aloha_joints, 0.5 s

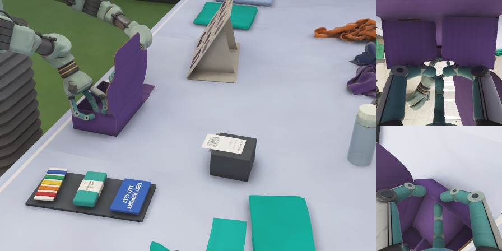R joints 97 23 -121 113 -154 83 88, 544 -112 862, 53 -8 -84, -84 11 -54, 29, tips 0 -35 136, 11 5 134, -18 8 137. L joints 62 40 -77 75 -58 66 14, 540 78 883, -4 -92 -38, 88 15 -45, 14, tips 0 15 133, 13 -7 133, -13 -7 132. Torso joints 346. Base. Camera 1157 -1377 1656, -21 83 -51, 97 26 3
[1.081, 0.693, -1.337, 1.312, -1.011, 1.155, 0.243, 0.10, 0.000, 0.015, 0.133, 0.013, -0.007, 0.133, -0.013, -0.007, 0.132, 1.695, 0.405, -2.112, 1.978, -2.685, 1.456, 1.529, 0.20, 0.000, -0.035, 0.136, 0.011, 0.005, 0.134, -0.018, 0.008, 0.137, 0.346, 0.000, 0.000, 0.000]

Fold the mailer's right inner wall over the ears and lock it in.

[1.062, 0.680, -1.335, 1.283, -1.004, 1.169, 0.212, 0.14, 0.000, 0.019, 0.134, 0.021, -0.004, 0.134, -0.013, -0.008, 0.132, 1.689, 0.354, -2.144, 1.933, -2.674, 1.488, 1.502, 0.10, 0.000, -0.035, 0.136, -0.003, 0.000, 0.123, -0.012, 0.009, 0.136, 0.345, 0.000, 0.000, 0.001]
